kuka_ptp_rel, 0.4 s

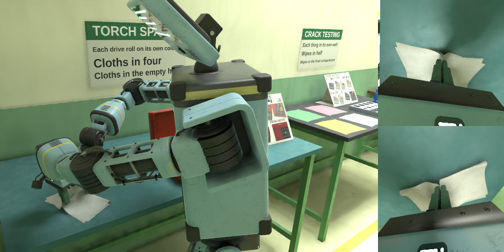R joints 91 41 -111 104 -106 57 -158, 436 -174 38, 13 14 -98, -73 68 0, 3. L joints 75 -11 -81 42 -105 81 104, 487 -91 39, -11 -13 -99, 79 -61 -1, 2. Torso joints 518. Base. Camera 97 871 665, -5 -94 -32, -100 4 4

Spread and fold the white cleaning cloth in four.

R: PTP_REL {A1 0.74, A2 0.30, A3 0.35, A4 0.65, A5 0.63, A6 0.73, A7 -0.03}
R: GRIP(3.6)
L: PTP_REL {A1 0.60, A2 0.62, A3 0.23, A4 1.52, A5 0.25, A6 0.81, A7 0.84}
L: GRIP(3.3)
